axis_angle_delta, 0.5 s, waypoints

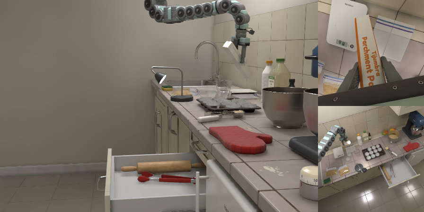R 354 -614 1138, 4 13 -99, 13 -98 -13, 47. Base. Camera -1190 -2370 1236, 48 86 -16, 87 -49 -1

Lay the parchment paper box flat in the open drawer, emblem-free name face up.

position: -0.7 -3.1 0.2; rotation: -0.24 -0.94 0.23 20.8; gripper: 4.4
base: 0.0 0.0 0.0
